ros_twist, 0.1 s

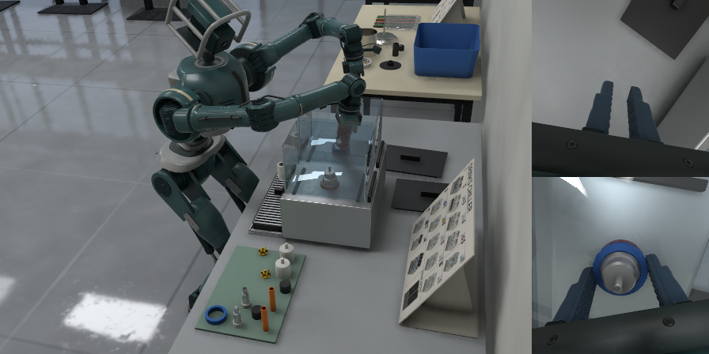R 504 26 194, -13 -11 -99, -60 80 -1, 56. L 432 328 244, 13 4 -99, 49 -87 3, 18. Base. Camera 1195 -1469 1158, -46 70 -55, 85 51 -7

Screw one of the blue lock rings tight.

right_twist: {linear: {x: 0.002, y: -0.004, z: -0.010}, angular: {x: 0.02, y: 0.01, z: -1.91}}
right_gripper: {position: 0.053}
left_twist: {linear: {x: 0.000, y: 0.000, z: 0.000}, angular: {x: 0.00, y: 0.00, z: 0.00}}
left_gripper: {position: 0.018}
cmd_vel: {linear: {x: 0.000, y: 0.000}, angular: {z: 0.00}}
